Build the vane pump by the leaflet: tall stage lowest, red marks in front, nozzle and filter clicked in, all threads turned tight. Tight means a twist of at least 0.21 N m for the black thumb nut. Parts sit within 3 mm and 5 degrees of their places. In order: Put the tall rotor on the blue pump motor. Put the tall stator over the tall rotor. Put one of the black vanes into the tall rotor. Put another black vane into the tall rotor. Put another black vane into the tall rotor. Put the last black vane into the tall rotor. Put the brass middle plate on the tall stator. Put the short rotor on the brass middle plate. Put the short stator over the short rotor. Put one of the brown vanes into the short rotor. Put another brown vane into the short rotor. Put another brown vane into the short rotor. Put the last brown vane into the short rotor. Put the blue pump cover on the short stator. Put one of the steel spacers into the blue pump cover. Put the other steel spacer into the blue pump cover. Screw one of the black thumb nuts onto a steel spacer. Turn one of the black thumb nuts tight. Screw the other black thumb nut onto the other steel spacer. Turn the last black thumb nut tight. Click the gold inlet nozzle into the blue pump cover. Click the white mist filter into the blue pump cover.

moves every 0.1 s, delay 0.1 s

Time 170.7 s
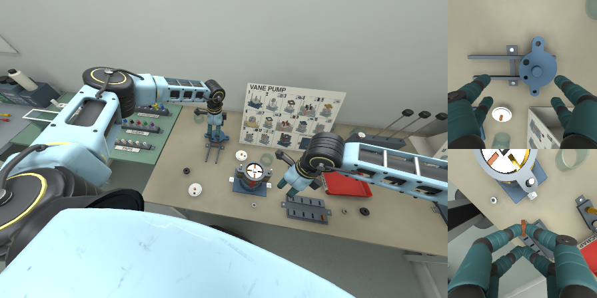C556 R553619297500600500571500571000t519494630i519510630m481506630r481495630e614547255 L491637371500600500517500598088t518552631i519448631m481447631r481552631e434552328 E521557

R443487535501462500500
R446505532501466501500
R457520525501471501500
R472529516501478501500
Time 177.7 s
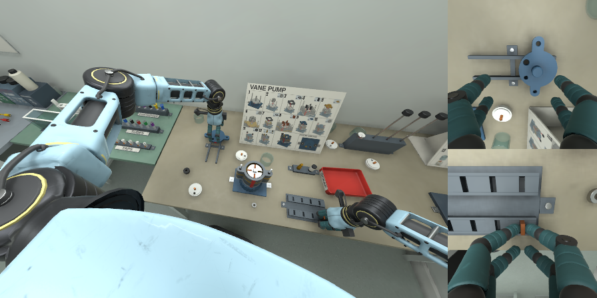C556 R598655272500600501599501484005t519490631i519511631m481510631r481490631e625555216 L491637371500600500517500598088t518552631i519448631m481447631r481552631e434552329 E521557

Rm500496500r500505500
Rt500507496i500489495m500492496r500508496
Rt500514494i500481491m500484491r500516491
Rt500518491i500475487m500477486r500522487
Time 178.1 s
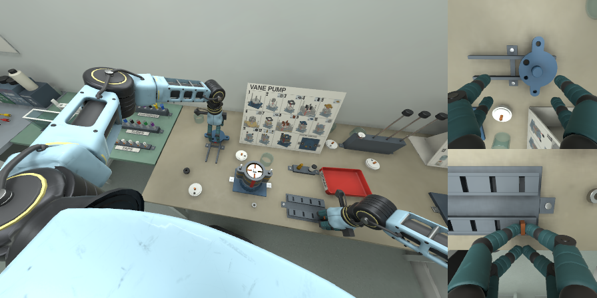C556 R598655272500600501599500484003t519491631i519510631m481507632r481493631e625555216 L491637371500600500517500598088t518552631i519448631m481447631r481552631e434552329 E521557

R499500499r500521487
R499497499m500479487
R499492499
R499486499r500520488
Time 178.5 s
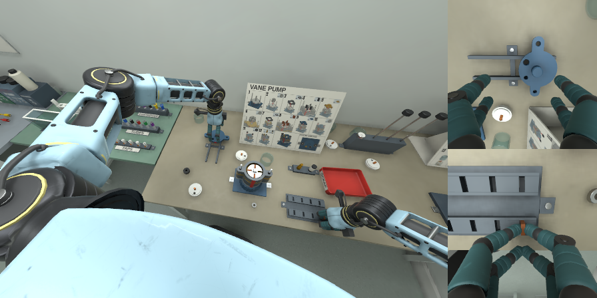C556 R598655272500600501599500484000t519493631i519509631m481505630r481495630e625555216 L491637371500600500517500598088t518552631i519448631m481447631r481552631e434552328 E521557

R498480501500501500500
R490473505500506500500
R480467511500512500500
R466462519500520500500
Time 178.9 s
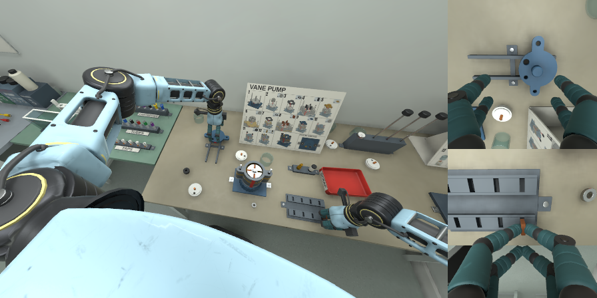C556 R597650273500600501598500483000t519493631i519509631m481505630r481495630e624554214 L491636371500600500517500598088t518552631i519448631m481447631r481552631e434552328 E521557

R455459526500526500500e500495534
R446459530499532500500
R443459533499536500500
R441459534500539500500
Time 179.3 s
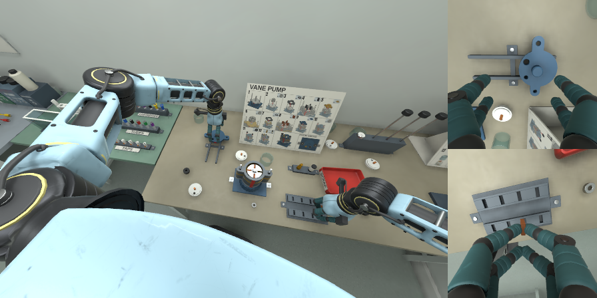C556 R586639280500600501592500460000t519493631i519509631m481505630r481495630e625553221 L491637371500600500517500598088t518552631i519448631m481447631r481552631e434552329 E521557

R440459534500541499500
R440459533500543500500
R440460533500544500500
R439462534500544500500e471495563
